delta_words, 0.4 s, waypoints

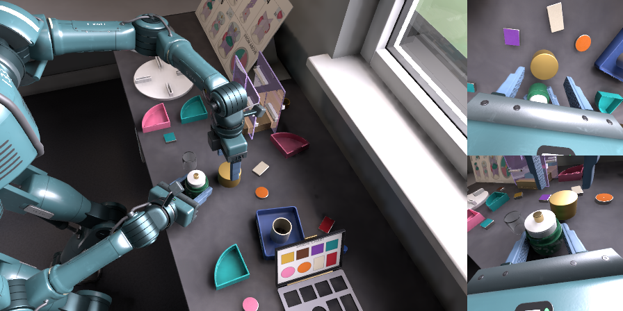R -47 861 562, 51 36 78, 84 0 -55, 57. L 29 809 596, 3 100 -5, 37 -5 -93, 74. Base. Camera 1631, 4 79 61, 100 -5 0

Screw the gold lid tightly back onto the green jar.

R right 0 tipaway 0 close 9 L right 5 down 4 away 3 tipaway 3 ccw 2 tipleft 2 open 1 B500500500
